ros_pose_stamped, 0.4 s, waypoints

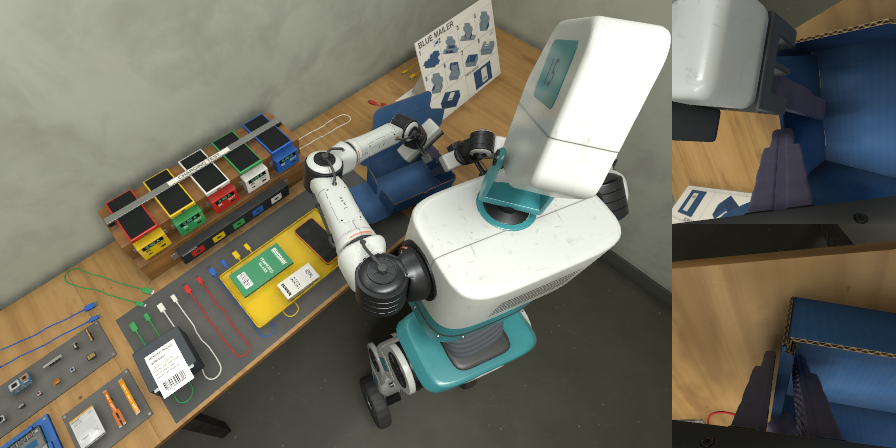R 464 -206 29, 43 3 -90, -9 100 -1, 20. L 487 -197 83, 8 -62 -78, -9 77 -63, 0. Base. Camera -178 415 1049, 49 -19 -85, -38 -93 -1
right_pose: {position: {x: 0.4642, y: -0.2056, z: 0.0285}, orientation: {x: -0.044, y: 0.975, z: 0.004, w: 0.220}}
right_gripper: {position: 0.0196}
left_pose: {position: {x: 0.4865, y: -0.1965, z: 0.0828}, orientation: {x: -0.055, y: 0.941, z: -0.332, w: 0.022}}
left_gripper: {position: 0.0000}
base: {forward: 0.0000, left: 0.0000, turn_left: 0.000}

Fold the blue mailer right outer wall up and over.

right_pose: {position: {x: 0.4678, y: -0.2075, z: 0.0255}, orientation: {x: -0.044, y: 0.975, z: 0.004, w: 0.218}}
right_gripper: {position: 0.0195}
left_pose: {position: {x: 0.4845, y: -0.1924, z: 0.0582}, orientation: {x: -0.055, y: 0.950, z: -0.307, w: 0.020}}
